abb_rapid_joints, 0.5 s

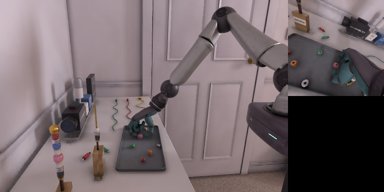R joints 64 59 40 107 -27 -1 -10, 525 -158 6, 3 26 -97, 100 -9 0, 17, tips 17 25 106, 17 69 108, 7 44 74, -10 40 66, -21 39 59. Torso joints 627. Base. Camera 507 572 401, 1 -96 -28, -100 -1 0
MoveAbsJ [64.1,58.6,40.2,107.1,-26.7,-0.7,-10.0], vmax, fine, tool0;
g_MoveTo 16.6;
Set_thumb [17.5,25.0,106.2];
Set_index [17.2,69.3,107.8];
Set_middle [6.6,43.7,74.0];
Set_ring [-10.1,40.4,65.9];
Set_little [-21.2,39.4,59.2];
Set_torso [626.7];
Set_base [0.0,0.0,0.0];

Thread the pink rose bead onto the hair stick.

MoveAbsJ [64.0,58.9,40.1,107.0,-26.8,-0.9,-10.1], vmax, fine, tool0;
g_MoveTo 9.1;
Set_thumb [17.5,30.0,106.2];
Set_index [17.2,64.3,107.8];
Set_middle [6.6,43.7,74.2];
Set_ring [-10.1,40.3,66.0];
Set_little [-20.9,39.4,59.3];
Set_base [-0.1,0.1,0.0];
